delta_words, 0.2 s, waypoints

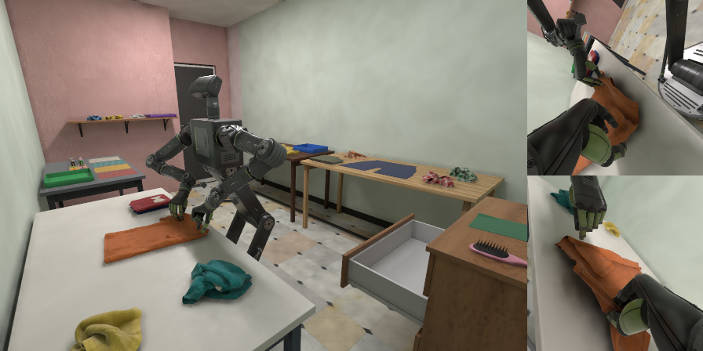R -443 564 1227, -6 97 -24, -18 -25 -95, 0, tips 15 38 123, 21 49 125, 3 45 124, -13 47 122, -28 49 110. L -296 542 1053, -29 93 -23, 60 -1 -80, 17, tips 15 -24 124, 15 -69 125, 7 -43 74, -10 -41 66, -22 -40 59. Base. Camera 1370, -1 27 96, 100 2 0

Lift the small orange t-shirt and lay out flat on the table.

Rt505533483i497478488m502492495r500501500l500500500 L left 2 up 15 near 2 tipaway 1 tipright 1 open 1t500500500i500500500m500501500r500500500l500500500 B500500500
